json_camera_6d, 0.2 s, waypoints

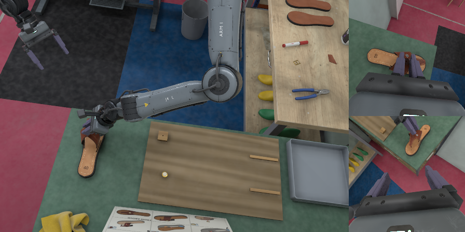R -441 -210 1035, 39 75 54, -74 60 -30, 94. L -327 49 1065, -68 34 65, -2 -89 45, 17. Base. Camera 1119, 8 -45 -89
{"right": {"position": [-0.441, -0.210, 1.035], "rotation": [0.545, 0.283, -0.789, -0.744, 0.598, -0.299], "gripper": 0.094}, "left": {"position": [-0.327, 0.049, 1.065], "rotation": [-0.731, -0.299, -0.614, -0.018, -0.891, 0.454], "gripper": 0.017}, "base": [0.000, 0.000, 0.000]}

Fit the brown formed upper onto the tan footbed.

{"right": {"position": [-0.441, -0.210, 1.035], "rotation": [0.545, 0.283, -0.790, -0.744, 0.598, -0.299], "gripper": 0.094}, "left": {"position": [-0.330, 0.056, 1.080], "rotation": [-0.722, -0.348, -0.598, 0.043, -0.885, 0.463], "gripper": 0.000}, "base": [0.000, 0.000, 0.000]}
